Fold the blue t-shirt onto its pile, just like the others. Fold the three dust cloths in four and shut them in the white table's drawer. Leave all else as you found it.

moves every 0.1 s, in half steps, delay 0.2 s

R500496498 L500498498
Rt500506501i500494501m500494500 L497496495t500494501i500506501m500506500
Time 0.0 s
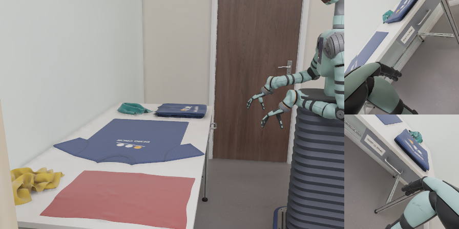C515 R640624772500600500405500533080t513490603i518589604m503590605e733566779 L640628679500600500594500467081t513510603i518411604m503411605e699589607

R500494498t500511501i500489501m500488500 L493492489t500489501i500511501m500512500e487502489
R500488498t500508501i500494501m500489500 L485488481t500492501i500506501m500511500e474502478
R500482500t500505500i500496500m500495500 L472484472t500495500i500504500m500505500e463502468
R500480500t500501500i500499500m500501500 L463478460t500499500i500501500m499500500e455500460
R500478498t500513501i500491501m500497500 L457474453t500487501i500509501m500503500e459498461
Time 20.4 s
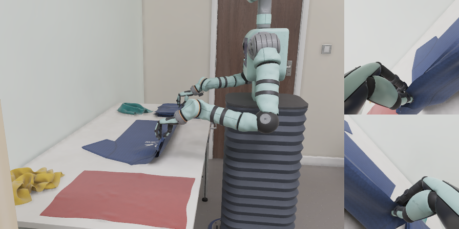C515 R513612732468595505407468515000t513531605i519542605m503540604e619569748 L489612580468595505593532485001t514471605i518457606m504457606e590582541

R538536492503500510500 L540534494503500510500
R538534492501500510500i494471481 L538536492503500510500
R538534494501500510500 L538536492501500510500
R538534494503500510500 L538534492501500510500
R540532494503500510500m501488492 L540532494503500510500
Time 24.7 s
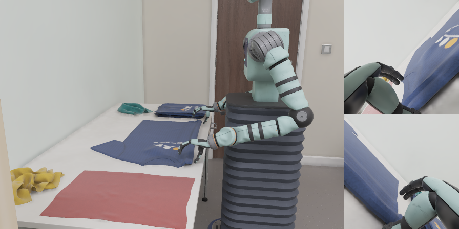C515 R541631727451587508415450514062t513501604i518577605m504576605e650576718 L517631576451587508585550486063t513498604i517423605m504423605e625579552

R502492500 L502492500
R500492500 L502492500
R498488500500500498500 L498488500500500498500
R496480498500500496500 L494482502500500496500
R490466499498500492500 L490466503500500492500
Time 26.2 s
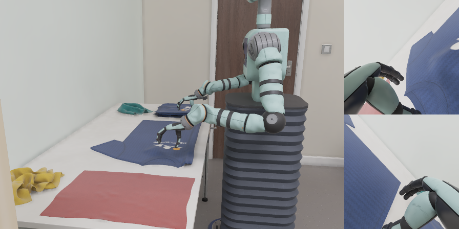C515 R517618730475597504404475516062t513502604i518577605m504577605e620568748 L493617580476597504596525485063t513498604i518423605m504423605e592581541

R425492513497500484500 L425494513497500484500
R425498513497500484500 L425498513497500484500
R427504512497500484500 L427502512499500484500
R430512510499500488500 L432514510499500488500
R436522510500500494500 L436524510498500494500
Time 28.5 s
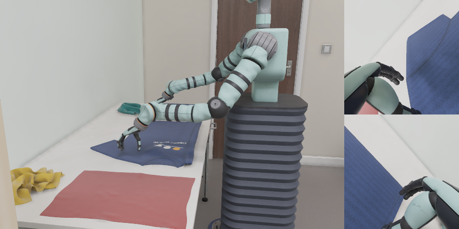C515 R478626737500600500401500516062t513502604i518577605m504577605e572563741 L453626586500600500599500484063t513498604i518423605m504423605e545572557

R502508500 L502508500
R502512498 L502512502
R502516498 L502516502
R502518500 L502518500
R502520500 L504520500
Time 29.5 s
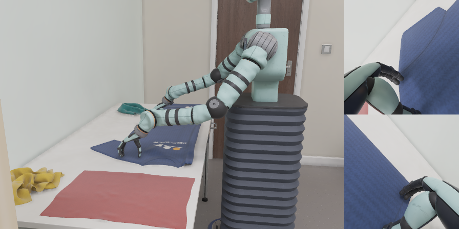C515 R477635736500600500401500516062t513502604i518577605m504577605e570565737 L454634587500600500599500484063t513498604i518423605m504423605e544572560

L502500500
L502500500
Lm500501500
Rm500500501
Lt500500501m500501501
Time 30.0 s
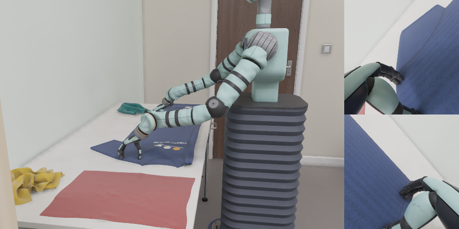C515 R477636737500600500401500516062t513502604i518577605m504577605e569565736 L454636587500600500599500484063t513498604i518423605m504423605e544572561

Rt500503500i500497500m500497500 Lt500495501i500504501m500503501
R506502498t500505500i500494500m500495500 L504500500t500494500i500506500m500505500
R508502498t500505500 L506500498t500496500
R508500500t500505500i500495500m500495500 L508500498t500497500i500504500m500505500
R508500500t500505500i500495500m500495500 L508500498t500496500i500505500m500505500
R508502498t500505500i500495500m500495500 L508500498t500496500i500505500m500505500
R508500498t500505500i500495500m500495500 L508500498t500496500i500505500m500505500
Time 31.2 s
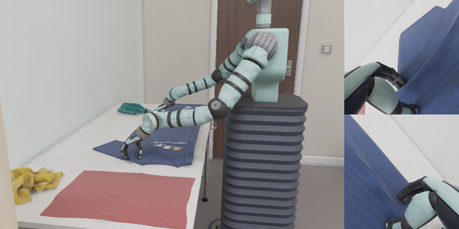C515 R480636736500600500401500516042t512511604i518565605m504565605e572566737 L456636587500600500599500484042t513489605i517435605m504435605e546574560

R508500500t500504500i500495500m500496500 L508500498t500496500i500505500m500505500
R510502499t500504500i500495500m500496500 L508500498t500496500i500505500m500505500
R510502499t500504500i500495500m500496500 L510500497t500496500i500505500m500505500
R508500498t500504500i500495500m500496500 L510500499t500496500i500506500m500505500
R508502498t500504500i500495500m500496500 L508500500t500496500i500506500m500505500
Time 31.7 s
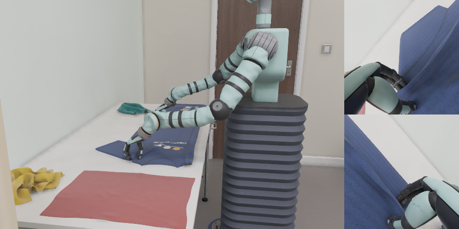C515 R481636736499600500401500516029t512517604i518558605m504559605e574566738 L457636586500600500599500484027t513483604i518443605m504443605e548574559

R508502500t500504500i500495500m500496500 L508500498t500496500i500506500m500505500
R510502499t501504500i500495500m500496500 L508500498t500496500i500506500m500505500
R510502499t501504501i500494500m500496501 L508500500t500496500i500506500m500505500
R510502499t500504501i500494500m500496501 L508500498t500495500i500507500m500505500
R510502499t500504500i500494500m500495500 L508500498t500495500i500507499m500505500
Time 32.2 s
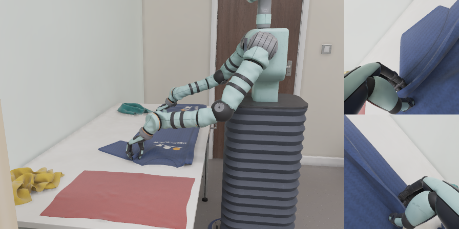C515 R483636736499600500401499516017t512523604i518552606m504552605e575567739 L459636586499600500599501484014t513477604i518451606m504451605e549575558

R508502500t500506500i500494500m500495500 L508502500t500495500i500508498m500505500
R506502500t500506500i500493499m500495500 L506500500t500494500m500506500
Rt500506500i500493498m500495500 Lt500494499i500505498m500506499
Rt500507500i500494498m499494500 Lt500496499i499503499m500502499
Rt500503499m500494499 Lt502480493i498513494m500507496
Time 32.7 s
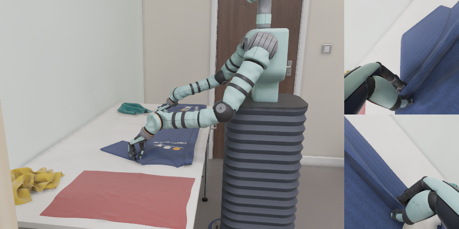C515 R484636735499600500401499516004t512528605i518544606m504546606e577567739 L460636586500600500599500484003t513473605i518458606m504457606e551576557

Rt500506498i499498499m500497499 Lt504466484i496523488m501512493
Rt502522492i498487495m501493496 Lt506458474i496529481m501515490
Rt504537482i496478488m501489493
Rt506545472i494472483m501485491
Ri493475484
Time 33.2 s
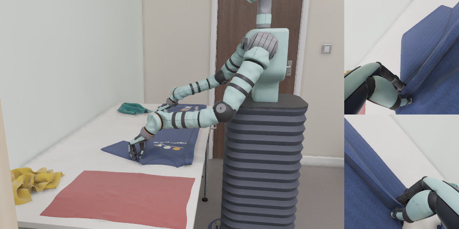C515 R484636735500600500401500516000t513529606i520542606m504542606e577567739 L460636586500600500599500484000t512471605i518459605m503458606e551576557

Ri494473483 Lm501516490
hold
Ri495472482
hold
hold
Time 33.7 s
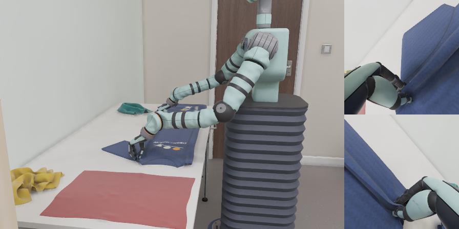C515 R484636735500600500401500516000t511532605i519541605m503542605e577567739 L460636586500600500599500484000t513470605i518458605m503458606e551576557

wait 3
R504498500 L504498500
R506494500 L506494498
R510486501e507492514 L510484497
R514476501 L514474495t506459474
R520466499 L520468495
R526462496 L524464495
R530462496 L528462492
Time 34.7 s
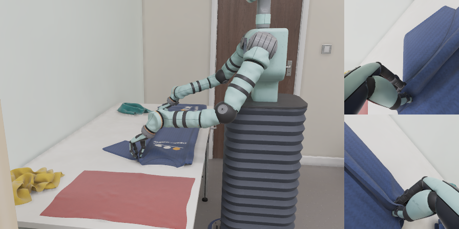C515 R486633736500600500401500516000t511532605i519541605m503542606e579566742 L462633586500600500599500484000t513470605i518458605m503458606e553576555

R532460494500500498500 L532460494500500498500
R532462494 L534462494
R534464496500500498500 L534464492500500498500
R534462494 L534464494500500496500
R534462494500500496500 L534462494
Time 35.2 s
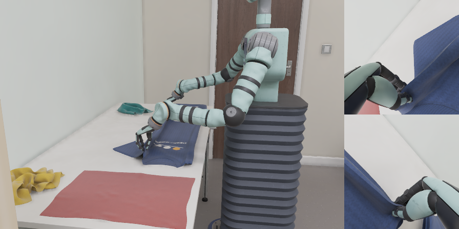C515 R494623734500600500401500516000t511532605i519541605m503542606e587564748 L470623584500600500599500484000t513470605i518458605m503458606e560578550

R536462494 L534462494500500498500
R536464494 L534464494e515498479
R534462494498500498500 L536464494500500498500e515496479
R534462494 L536464492500500496500
R534462494500498498500 L534462494
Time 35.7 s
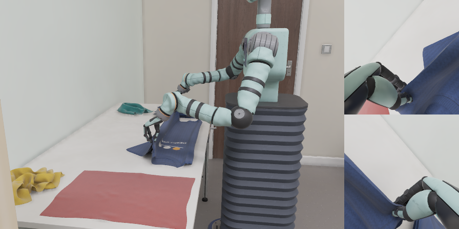C515 R503614733502600500401502516000t511532605i519541605m503542606e595561754 L479613583502600500599498484000t513470605i518458605m503458606e566578545

R534464494500498496500 L534464494
R536464496 L534464494500500498500
R536462494 L534464494500500496500
R534462494498500498500 L536462494
R534462494500500496500 L534462494500500498500
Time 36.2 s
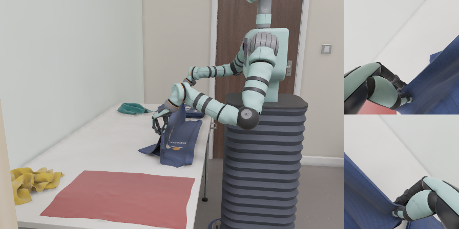C515 R512604732504600500401504515000t511532605i519541605m503542606e602555759 L488604581503600499599497484000t513470605i518458605m503458606e571578540

R534462494 L534464492
R534464494 L534464492498500496500
R536462494498500498500 L536464494
R536462494498500496500 L536462494
R534462494 L534462494500500498500
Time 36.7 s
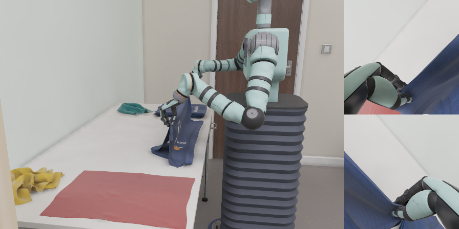C515 R522594730505600500401505516000t511532605i519541605m503542606e607548763 L498594580505600499599495484000t513470605i518458605m503458606e574577537

R534464494 L534464494500500496500
R534464494500500498500 L534464494
R532466494500500496500 L530466494
R526472496 L526472494
R520478497 L520478495500500496500e499492490
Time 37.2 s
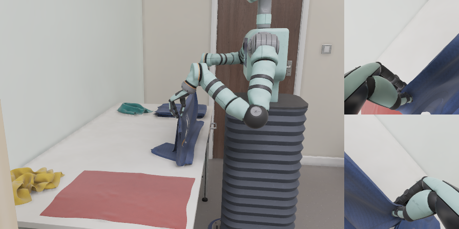C515 R531585728507600499401507516000t511532605i519541605m503542606e613538767 L507584578507600498599493485000t513470605i518458605m503458606e576574532

R514484497 L514486497e498496496
R508488498 L508490500e498498496
L504494498e500498496
R502496500 Le500498496
hold
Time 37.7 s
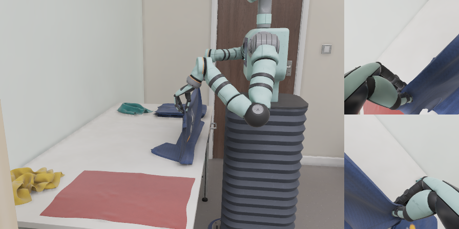C515 R536580728508600499402508516000t511532605i519541605m503542606e616532769 L512580577508600498598491485000t513470605i518458605m503458606e576572530

hold
hold
hold
hold
hold
hold
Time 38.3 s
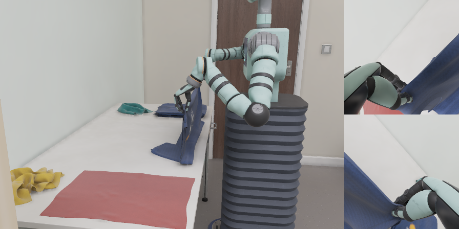C515 R536580728508600499402508516000t511532605i519541605m503542606e616531769 L512579577509600498598491485000t513470605i518458605m503458606e576572530

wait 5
R502494500 L502494500
R502490500 L502490500
R502484500 L502484498
R500478498 L502480498
R500474498 L500476500
R502472500 L500472500
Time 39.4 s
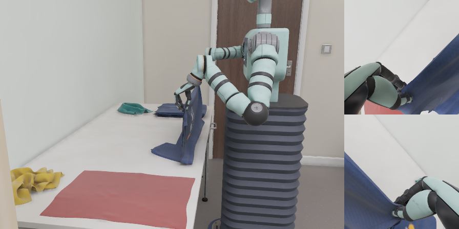C515 R536577728508600499402508516000t511532605i519541605m503542606e616530769 L512577577509600498598491485000t513470605i518458605m503458606e575571529

R502474500 L502474498
R502478500 L502478498
R502484500 L502484500
R502490500 L502488500
R500496500 L500496500
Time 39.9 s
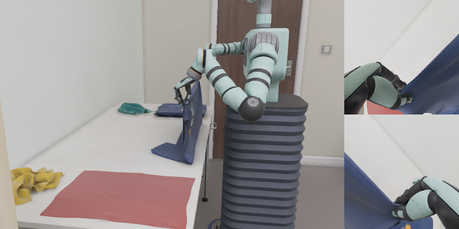C515 R536572728508600499402508516000t511532605i519541605m503542606e615524770 L512571577508600498598491485000t513470605i518458605m503458606e570566525

R500504500 L500504498
R498512500 L498514498e513524517
R496520500 L496522500e517530523
R494530500 L494530500e521530523
R490536501 L490536501
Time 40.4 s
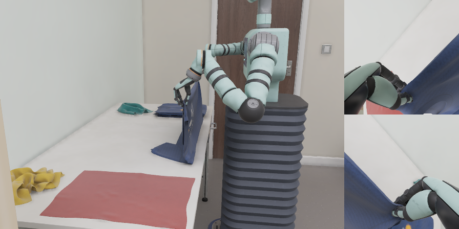C515 R535574728508600499402508516000t511532605i519541605m503542606e614525770 L511573577509600498598491485000t513470605i518458605m503458606e570567526

R484538501 L484540503
R480538503 L480538503
R474536504500500498500 L476538503
R470534504 L472536504500500498500
R468534504 L468532504
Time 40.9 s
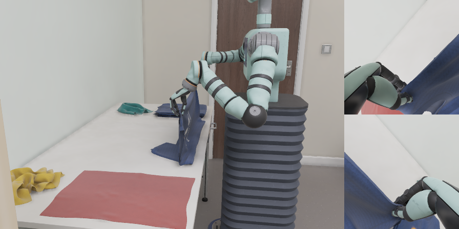C515 R531585729509600498402509516000t511532605i519541605m503542606e612536768 L507584578509600498598491485000t513470605i518458605m503458606e575574533

R468532506500500498500 L468530504
R468530506 L468530504500500500500e489510521
R468530504 L468532504
R468530504500500500500 L468532506500500500500
R470530506 L468530506500500498500
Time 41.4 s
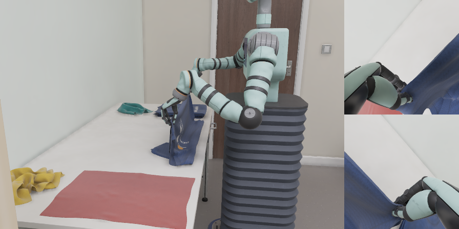C515 R521595730511599498402511515000t511532605i519541605m503542606e605545764 L497595580511599498598489484000t513470605i518458605m503458606e572577538

R468530506500502500500 L468530504
R468530504500502498500 L468530504
R468530504 L468530504500500500500
R468530504 L468530504
R468530506500500500500 L468530504500500500500
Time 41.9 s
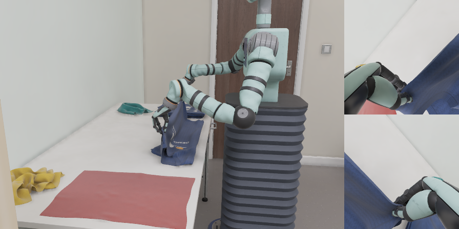C515 R512604732513599497402513516000t511532605i519541605m503542606e598553760 L488604581513599498598487484000t513470605i518458605m503458606e567577542

R468530506500500498500 L468530504500500498500
R468530506 L468532506
R468530504 L468532506500500500500
R468530504502500500500 L468530504500500500500
R468530506502500498500 L468530504500500500500
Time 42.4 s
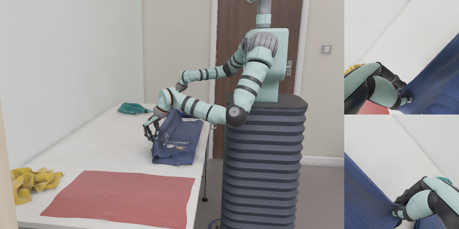C515 R502614733515599497402515516000t511532605i519541605m503542606e590558755 L478614583515599497598485484000t513470605i518458605m503458606e561577547

R468530504 L468530504500500500500
R468532504500500500500 L468530504500500498500
R468532506 L468530504
R468530506500500498500i495472482 L468530506
R470528504 L470530506500500500500
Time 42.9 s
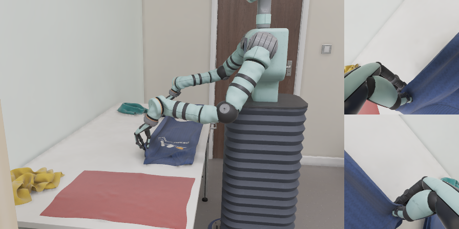C515 R493624735516599497403517516000t511532605i519541605m503542606e581561748 L469624584517599497597483484000t513470605i518458605m503458606e553575552

R472526504 L472528504
R478522503 L478522503
R484516503 L484516503
R490508503 L490508501
R494502500 L494502500
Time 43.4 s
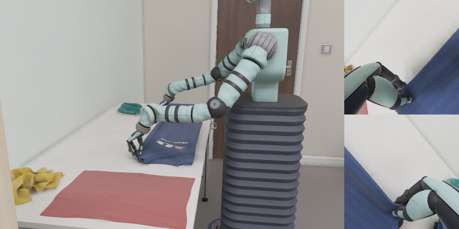C515 R485632736518598497403518516000t511532605i519541605m503542606e571562740 L461632586517598497597482484000t513470605i518458605m503458606e545572558

R498500500 L498500500
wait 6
Lt506459475
R502496500t506536479i496478487m501490493 Lt505465481i496523487m501511493
R500492500t503510495i499501499m500509500 L500492500t501490496i499500499m500491500
R498490500t501479501i500529502m500528501 L498490500t500519501i500474502m500472501
